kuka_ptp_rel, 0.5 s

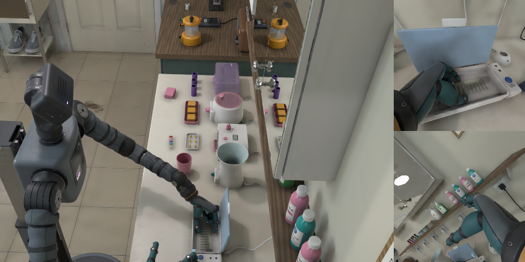R joints 1 43 38 102 113 -52 27, 452 -336 397, 42 91 2, 88 -41 23, 96, tips 15 -12 123, 21 106 124, 4 106 125, -13 107 122, -28 104 102. L joints 34 16 -46 69 38 -35 48, 551 -10 23, 4 -61 -79, -100 -6 0, 27, tips 15 -18 125, 15 -75 125, 6 -43 73, -10 -40 66, -21 -39 59. Torso joints 734. Camera 508 -946 1396, 0 74 -68, 100 2 2

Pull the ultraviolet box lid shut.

R: PTP_REL {A1 -0.05, A2 -0.03, A3 0.05, A4 0.04, A5 0.01, A6 -0.02, A7 -0.01}
L: PTP_REL {A1 1.32, A2 4.24, A3 0.71, A4 13.41, A5 -5.64, A6 -6.97, A7 6.14}
L: GRIP(25.4)
L: SET_thumb({thumb_x 0.2, thumb_y -1.2, thumb_z 0.1})
